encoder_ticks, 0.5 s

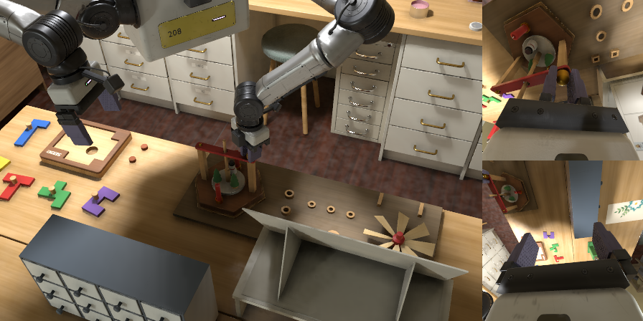R joints -7 122 16 127 -61 64 -2, 389 -343 526, 18 12 -98, 66 -75 3, 94. L joints 96 6 -132 122 -109 52 -141, 313 14 192, 0 -1 -100, 99 16 -1, 21. Torso joints 735. Base. Camera 1169 -419 1149, -63 30 -72, 47 88 -5
1970,3437,2225,3491,1348,2782,2029,94,3138,2114,551,3433,805,2637,448,21,735,0,0,2048

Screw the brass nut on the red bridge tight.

1969,3436,2223,3493,1346,2780,2030,94,3139,2111,548,3432,806,2634,422,36,736,0,0,2048
